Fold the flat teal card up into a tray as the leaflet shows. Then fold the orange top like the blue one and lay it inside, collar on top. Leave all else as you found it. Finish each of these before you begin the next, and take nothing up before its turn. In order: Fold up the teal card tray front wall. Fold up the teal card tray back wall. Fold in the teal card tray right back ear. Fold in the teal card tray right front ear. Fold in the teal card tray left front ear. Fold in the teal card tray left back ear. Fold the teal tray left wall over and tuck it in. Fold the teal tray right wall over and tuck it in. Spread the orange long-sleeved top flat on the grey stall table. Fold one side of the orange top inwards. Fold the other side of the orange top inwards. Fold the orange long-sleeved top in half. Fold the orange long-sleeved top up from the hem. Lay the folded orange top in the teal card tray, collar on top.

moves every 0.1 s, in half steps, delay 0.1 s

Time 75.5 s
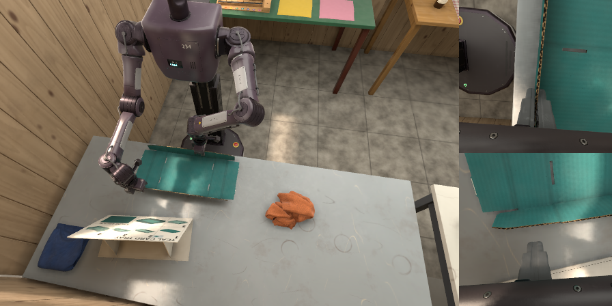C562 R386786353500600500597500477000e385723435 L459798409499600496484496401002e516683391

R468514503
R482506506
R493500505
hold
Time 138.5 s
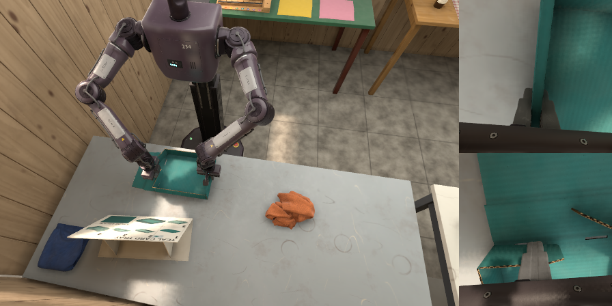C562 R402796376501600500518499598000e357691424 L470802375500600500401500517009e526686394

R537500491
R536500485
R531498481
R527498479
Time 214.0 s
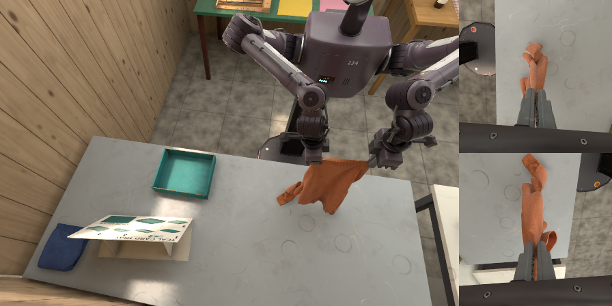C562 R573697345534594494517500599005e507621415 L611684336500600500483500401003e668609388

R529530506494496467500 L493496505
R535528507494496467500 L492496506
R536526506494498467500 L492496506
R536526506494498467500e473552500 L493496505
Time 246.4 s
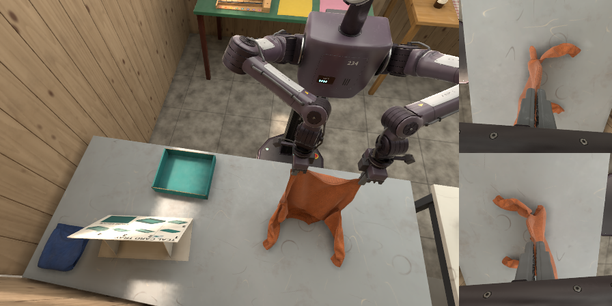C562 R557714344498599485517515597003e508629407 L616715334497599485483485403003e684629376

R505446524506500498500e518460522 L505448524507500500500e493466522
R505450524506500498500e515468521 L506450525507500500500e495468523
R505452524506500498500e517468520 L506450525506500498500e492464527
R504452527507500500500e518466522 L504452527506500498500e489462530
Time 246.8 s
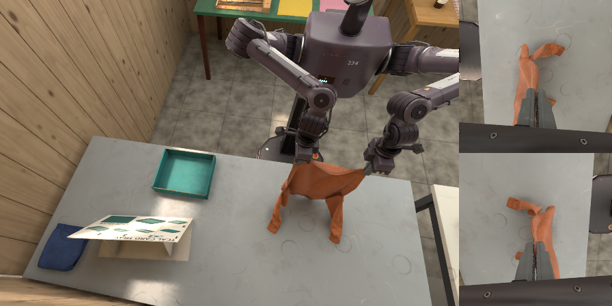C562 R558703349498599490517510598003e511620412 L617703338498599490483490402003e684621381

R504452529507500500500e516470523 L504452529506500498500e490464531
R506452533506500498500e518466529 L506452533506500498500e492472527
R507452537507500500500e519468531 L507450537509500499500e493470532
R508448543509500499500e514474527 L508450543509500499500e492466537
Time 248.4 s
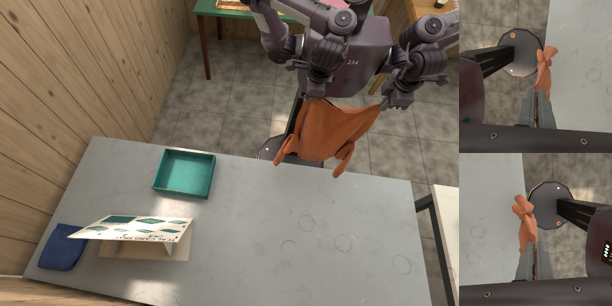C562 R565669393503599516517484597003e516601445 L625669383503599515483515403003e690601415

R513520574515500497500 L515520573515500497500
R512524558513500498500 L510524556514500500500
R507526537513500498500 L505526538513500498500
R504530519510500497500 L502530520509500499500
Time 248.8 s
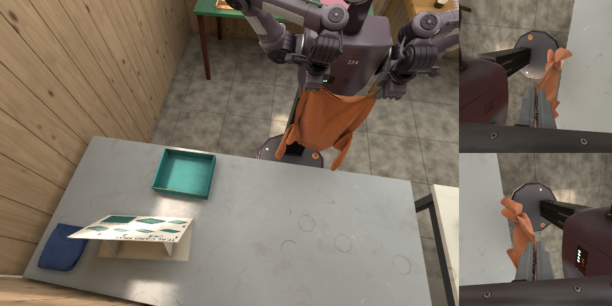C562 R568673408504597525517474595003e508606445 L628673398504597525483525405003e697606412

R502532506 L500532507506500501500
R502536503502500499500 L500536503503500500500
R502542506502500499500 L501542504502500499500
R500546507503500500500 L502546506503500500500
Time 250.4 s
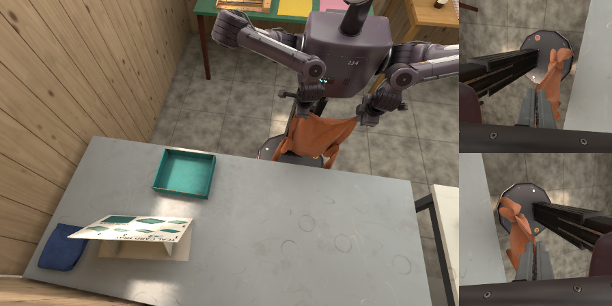C562 R569711411506594534516466593003e500622424 L628711401506594533484534407003e698621390

hold
hold
hold
hold
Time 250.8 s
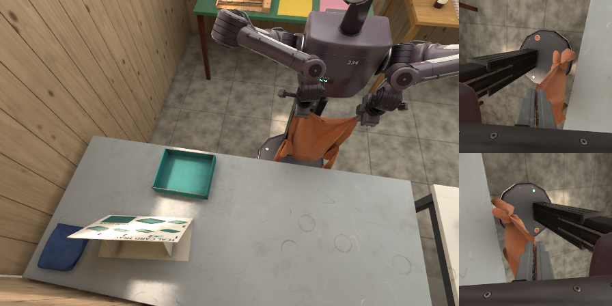C562 R569711411506594533516466593003e500622424 L629711400506594533484534407003e698621390

hold
hold
hold
hold
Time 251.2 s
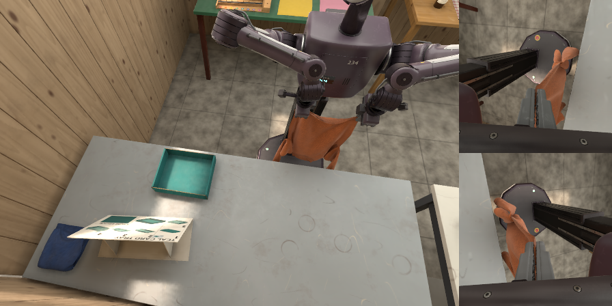C562 R569711411506594533516466593003e500622424 L629711400506594533484534407003e698621390

hold
hold
hold
hold
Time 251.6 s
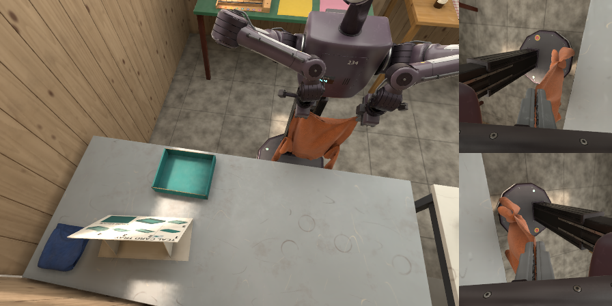C562 R569711411506594533516466593003e500622424 L629711400506594533484534407003e698621390

hold
hold
hold
hold
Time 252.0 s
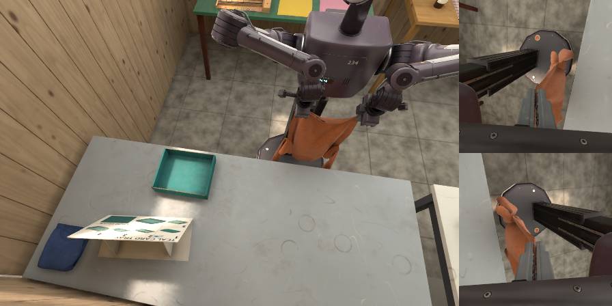C562 R569711411506594533516466593003e500622424 L629711400506594533484534407003e698621390

hold
hold
hold
hold
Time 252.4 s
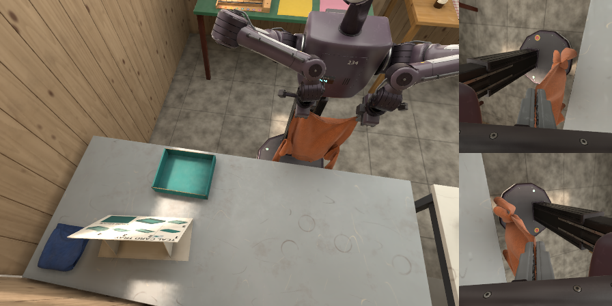C562 R569711411506594533516466593003e500622424 L629711400506594533484534407003e698621390

hold
hold
hold
hold
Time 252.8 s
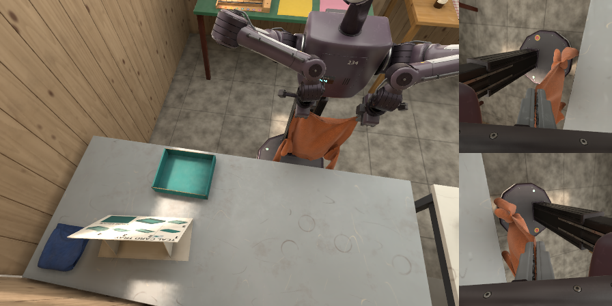C562 R569711411506594533516466593003e500622424 L629711400506594533484534407003e698621390

hold
hold
hold
hold
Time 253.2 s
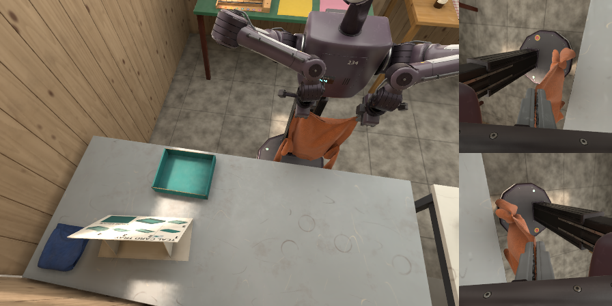C562 R569711411506594533516466593003e500622424 L629711400506594533484534407003e698621390

hold
hold
hold
hold
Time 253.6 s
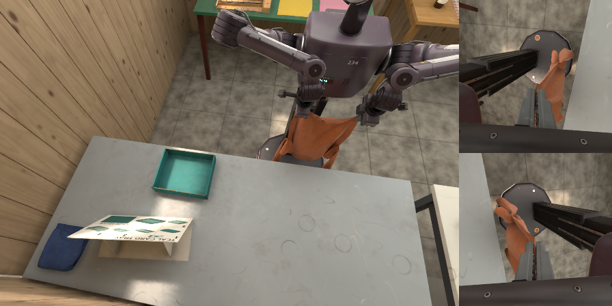C562 R569711411506594533516466593003e500622424 L629711400506594533484534407003e698621390

R497514490 L497514490
R495528476 L495528476
R495534469e518504473 L494532467
R494532467 L494532467
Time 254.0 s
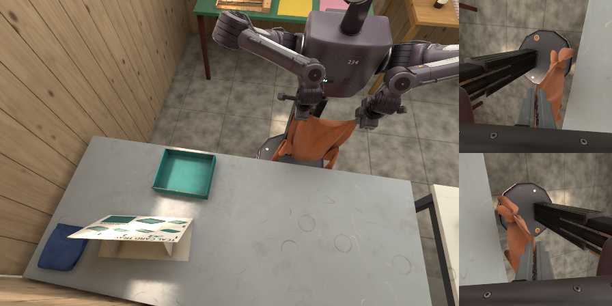C562 R568714408506594534516466593003e501623421 L628714398506594534484534407003e696622388

R495532469 L495534469
R495532472 L495534472
R495534472 L495534472
R495534469 L494534470e473508480
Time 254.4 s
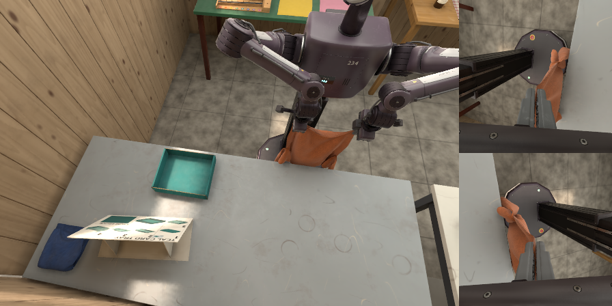C562 R567722401506594534516466593003e504624415 L627722390506594534484534407003e691624383

R494536467500500500500 L494534467e471508479
R493536466 L495536465
R493538463497500500500 L495538465498500501500e480528472
R495538465496500501500 L495538465496500501500e485536472
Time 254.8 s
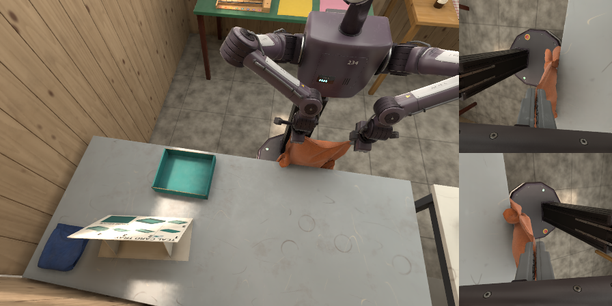C562 R565730393506594534516465592003e507628409 L625730382506594534484534407003e685626378

R495540465494502502500 L492538464494500502500e483532476
R493540463 L493540463494500502500e483536476
R492540461496500501500e506538471 L493542463496500501500e486542473
R493542459493500500500e505542472 L492542461496500501500
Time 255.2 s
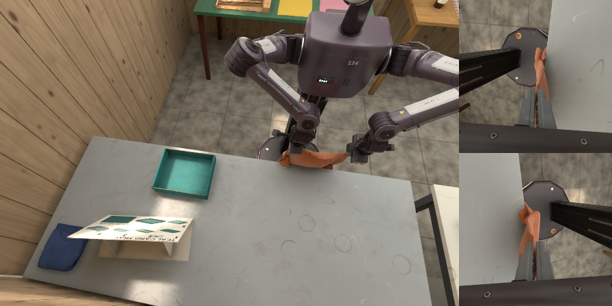C562 R564739384505595532517468593003e510632403 L624739373505595531483531406003e683634372

R491544460493500500500e504544475 L493542459493500500500e479532481
R492542461494500502500e507542475 L493542459493500500500e485542479
R494542460494500502500 L494542460494500502500
R493542459494500502500e513538476 L494542460494500502500
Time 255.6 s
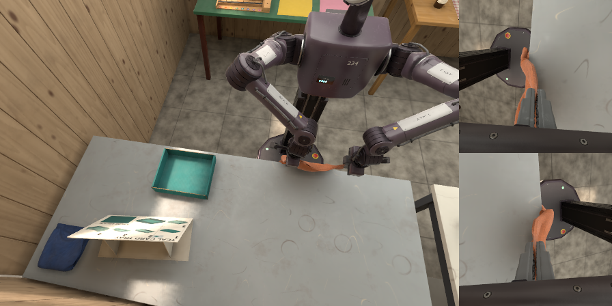C562 R562749374505596527517472595003e511642398 L622749364505596527483527405003e679643367

R493542459494500502500e509546479 L493542459494500502500e481542484
R493542459493500500500 L492542457494498502500e484548484
R493540459 L493542459493498500500
R493538459493500500500e519534482 L493538459493500500500
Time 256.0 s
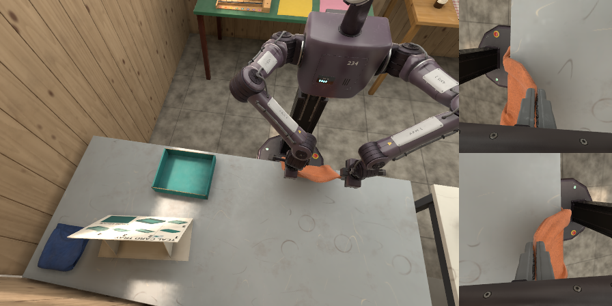C562 R561759365504597523517476596003e513650393 L620759354504597523483524404003e676651364

R493538459490500503500e510544486 L493538459491500501500
R492536457487500502500 L490536458488500504500e490540493
R492536457487500502500 L492536457485500503500e488542494
R493534459487500502500 L494534457487500502500e484530494
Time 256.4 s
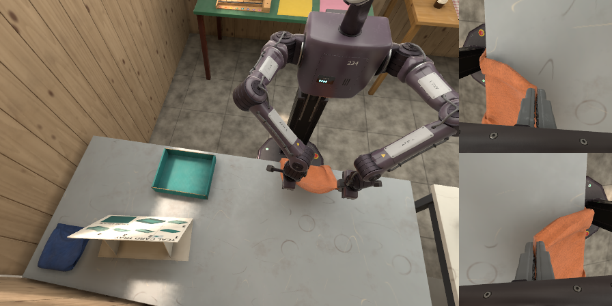C562 R559768355503598517517483597003e516658390 L618768344503598517483517403003e672658362

R494534457487500502500e510532490 L494532457487500502500
R493532459487500502500e510542493 L493534459487500502500
R491530460487500502500 L491532460487500502500e484532494
R491530460487500502500 L491530460487500502500e486538498
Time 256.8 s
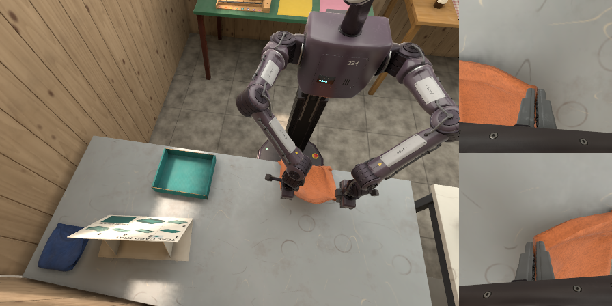C562 R557776345501600508517492598003e518664388 L617776334502600508483508402003e668663361

R492530461487500502500 L492528461488500504500e486536498
R493526463488500504500 L495526462488500504500
R495526462488500504500 L495526462487500502500
R493528463488500501500 L493528463487500502500
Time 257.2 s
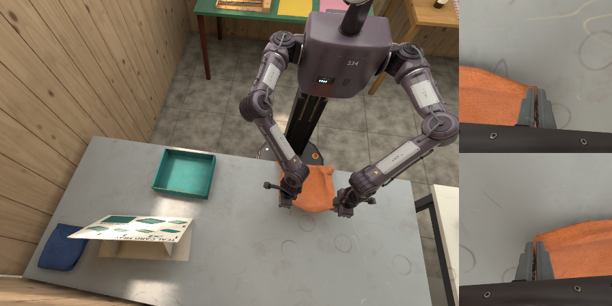C562 R555783335500600499517501599003e522669387 L615783325500600499483499401003e666670361

R492526461488500501500 L493524463487500502500
R493522466488500501500 L493522466490500503500
R496512481491500501500 L496514481
hold
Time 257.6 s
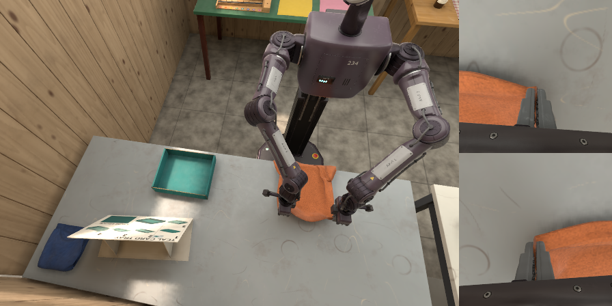C562 R554789327499600491517509598003e526675386 L614789316498600491483491402003e662675361

L500496503497500500500
hold
hold
hold
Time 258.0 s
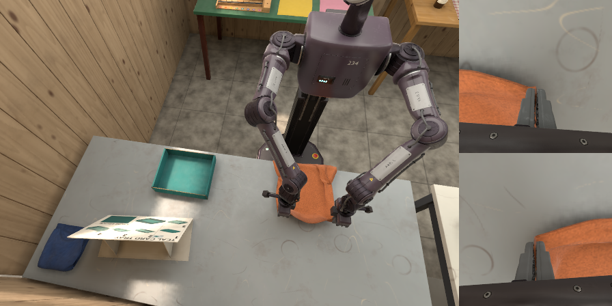C562 R554790326498599490517510598003e526675386 L613790315498599489483489402003e662676361

hold
hold
hold
hold
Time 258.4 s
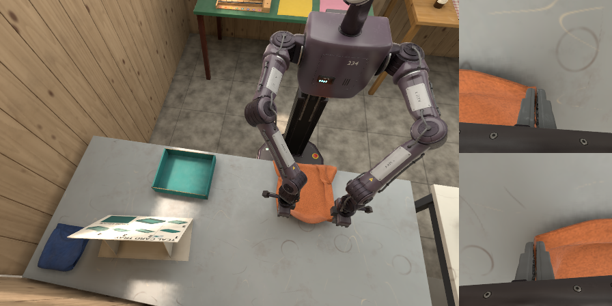C562 R554790326498599490517510598003e526675386 L613790315498599489483489402003e662676361

hold
hold
hold
hold
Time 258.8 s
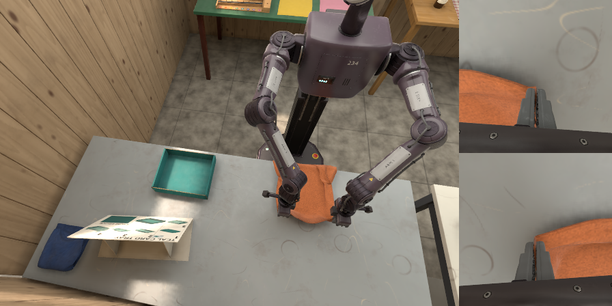C562 R554790326498599490517510598003e526675386 L613790315498599489483489402003e662676361

hold
hold
hold
hold
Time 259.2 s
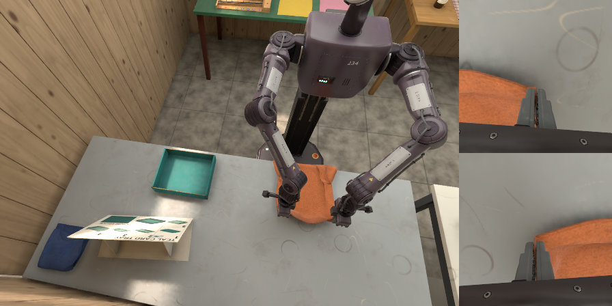C562 R554790326498599490517510598003e526675386 L613790315498599489483489402003e662676361

hold
hold
hold
hold
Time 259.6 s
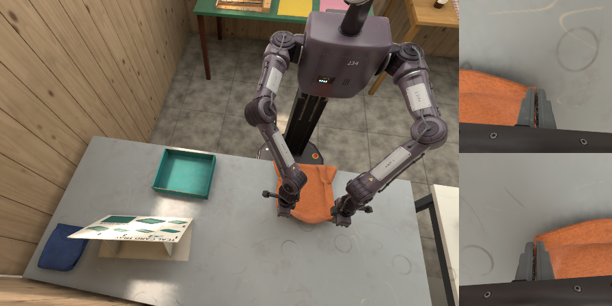C562 R554790326498599490517510598003e526675386 L613790315498599489483489402003e662676361

hold
R497506485492500503500 L497506485492500503500
R494512467485500503500 L494512467485500503500
R494514460482500503500e508532501 L495514462482500503500
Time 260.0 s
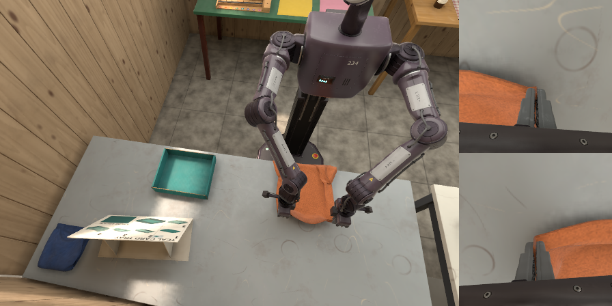C562 R553790324497599488517512598003e526676386 L613790314497599487483487402003e661676361

R493512459480500502500e504536502 L493514459481500504500
R491512460478500503500e503536505 L492512457478500503500e491528504
R490512458478500503500e507538507 L492510457478500503500e496538505
R492514457478500503500 L494512457478500503500e493540507
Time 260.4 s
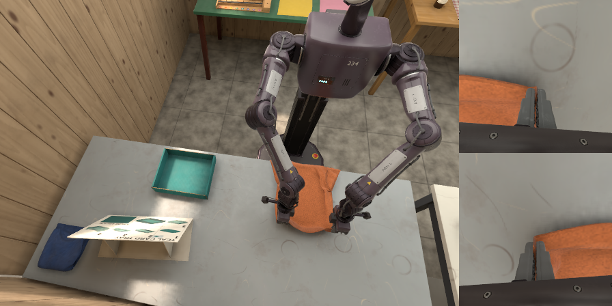C562 R552794315495596474517526595003e526682387 L611794304495596474483473405003e660681362

R492512454476500505500 L495512455476500505500e487534506
R492510454476500505500 L492512454476500505500
R493508456476500505500 L493510456476500505500
R493508459476500505500e519540506 L493508459476500505500
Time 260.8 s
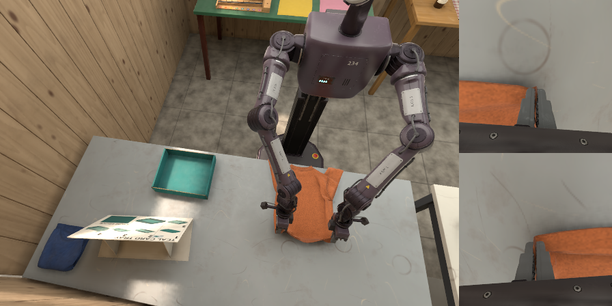C562 R550797304492591458516542589003e529688387 L610797294493591458484457411003e659687363

R492508461476500505500e518540512 L492506461476500505500
R490506465478500503500 L493504463478500503500
R494504467480500502500 L493504466479500505500e483540517
R495502469480500502500 L495504469481500504500e483542517
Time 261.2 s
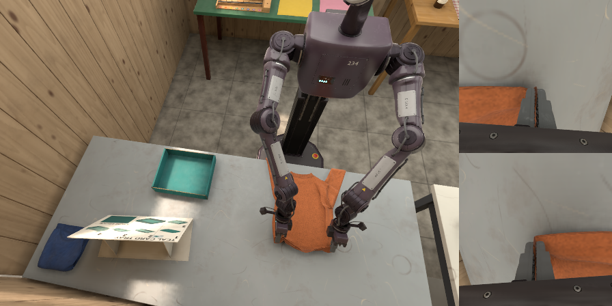C562 R548799295490582444514557581003e532695389 L608799284490582443486443419003e656693365

R495502472482500503500 L499504474482500503500
R497500485490500503500 L497500485490500503500
L500496497496500501500
hold
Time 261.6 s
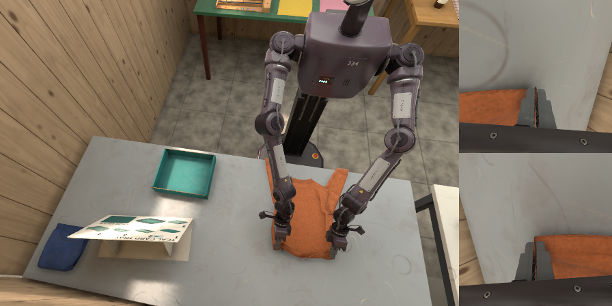C562 R547800288488575435513566574003e536700390 L607801278489575434487433426003e653699368

hold
hold
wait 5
R499496506
hold
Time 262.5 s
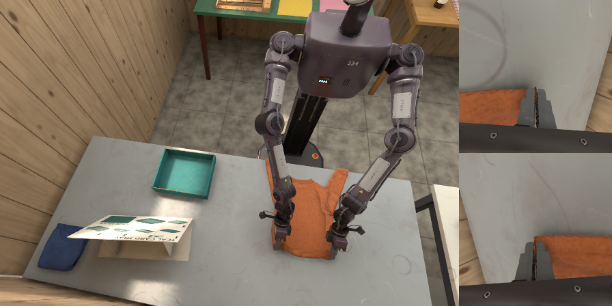C562 R547800288488575434513567573003e536700390 L607800278489574434487433427003e653698368

R501496504500500500523 L500498503500500500523
R501496504
hold
L502496503
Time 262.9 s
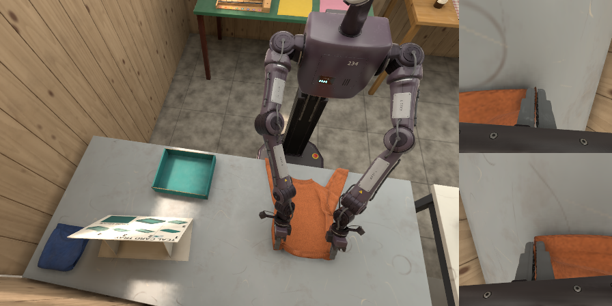C562 R547800288488575435513566574003e536699390 L607801278488575434487433427003e653699368

hold
hold
hold
hold
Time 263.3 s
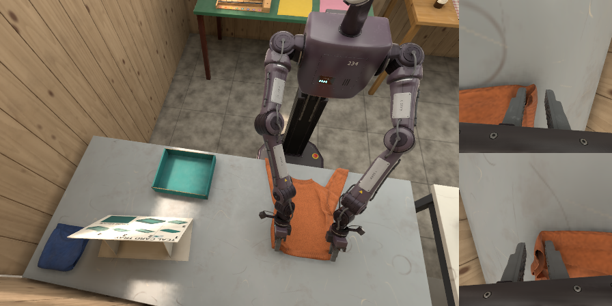C562 R547800288488575435513566574026e536699390 L607800278489574434487433427026e653699368

R499496506500500500508 L501496504500500500508
R500476510502500499500 L503478510503500500500
R503450518504500499515 L505454521506500498507
R503436522507500500500 L507436520506500498500
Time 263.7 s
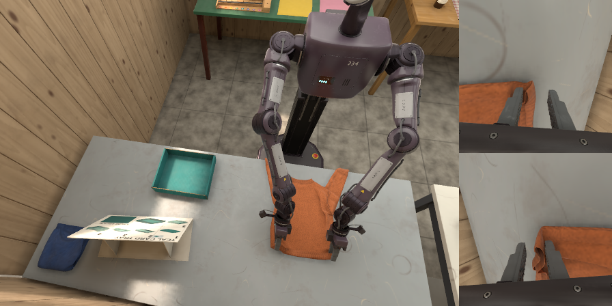C562 R547797289488575435513566574026e533697390 L607797279489575435487434426040e655697367

R506436525509498499515 L505436524509502499503
R506442525512492499500e472450495 L504442527510508497500
R503450525511484502503 L504450527511516495503
R504454527512478504500 L506454525510522493500e521454492
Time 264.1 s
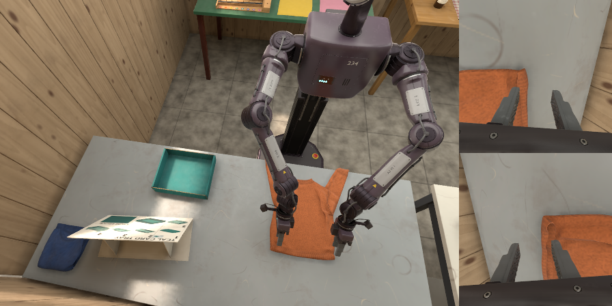C562 R548784294491580441510560579046e523685389 L608784284487580441482440422046e665685363

R505454528512476504503 L505454528510524493503
R504454529512474504500 L506454530510526490500
R503456532512474504504 L509456530510526490503
R502456533512474504500 L510456532511526492500
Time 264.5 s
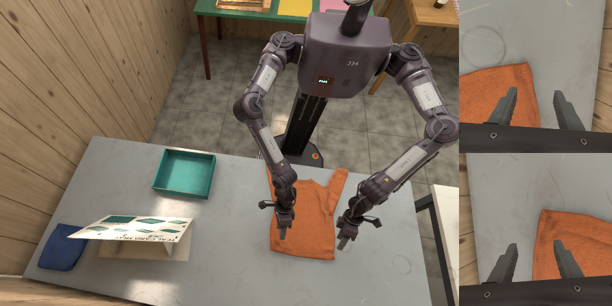C562 R549774300499585447492553585053e515674390 L609775290482585450464447423052e672674362

R502456533513472505503 L510458532511526492504
R501458536515472504500 L513458532511526492500
R501460536514472502504 L514460534511528492503
R499460537512472504500 L514460534511530492500e511464505
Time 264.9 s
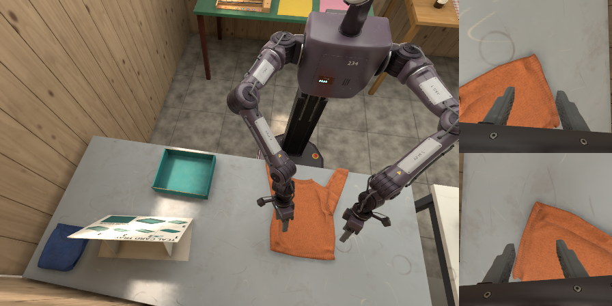C562 R549765308507590457473543586060e510665393 L612765296479590461446456428059e678665363

R499460540513472505503 L515460536511528492504e509462506
R499460540515472504500 L515462538511528492500e503466505
R499462540515470504504 L517464537513530491503
R497462541515470504500 L518462536513530491500
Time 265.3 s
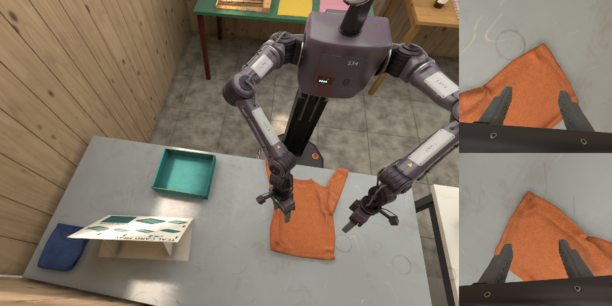C562 R549756316512594469453533582067e507657396 L615757304477594475428466440066e682656365

R496464540515472504503 L517464537511528492504e505486504
R498464538513472505500 L515464538510528490500e505490504
R499464540513472505500 L518464536510528490500
R497466541512472506500 L517466534509528491500
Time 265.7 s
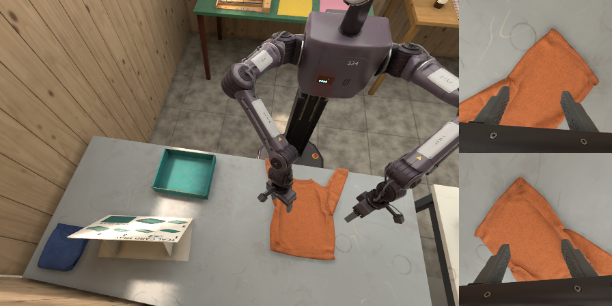C562 R548748324514597482434523572070e506650398 L619749312480597488414476455070e684651367

R495468538506472508504e497486507 L517468534505528489503
R495468538504472509500e498492504 L516468533502528489500
R494470536506472508500e503482505 L514468534502528489500
R495472535506474508500 L516472533503526490500e499484506
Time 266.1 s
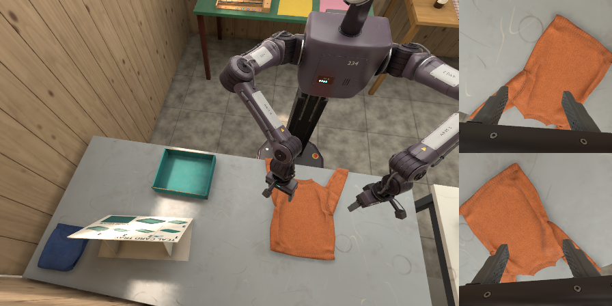C562 R548741332511599490419515556074e505645401 L622742319486599495405485474073e685645369

R495472535504474509503 L516474530501526492504
R496472532503474508500 L518474529501526492500
R494476533505476507500 L518474529501524492500
R493478535506476508500 L515476528501524492500
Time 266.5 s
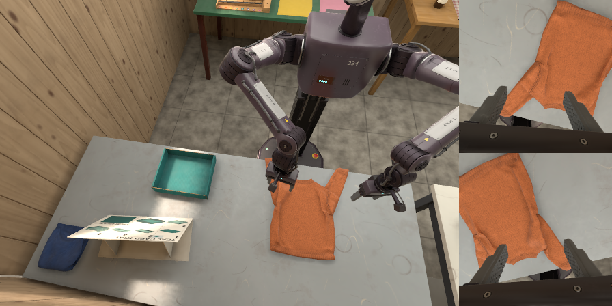C562 R546736339507600495408508539077e505639403 L626736325492600498401491494077e687640371

R494476533503476508503e498496504 L516478530501524492500e502496503
R496478532505478507500e495500503 L515478528501522492500e504500502
R495480531505478507500 L517478527501522492503
R495484521502484506500 L511484519501516494500
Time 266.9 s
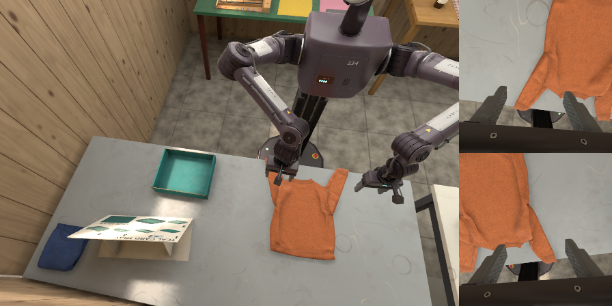C562 R545731346502600499403502522080e504636406 L629732331498600500401498512077e689638373

R498494511 L504494509500506497500
hold
R501500502
hold
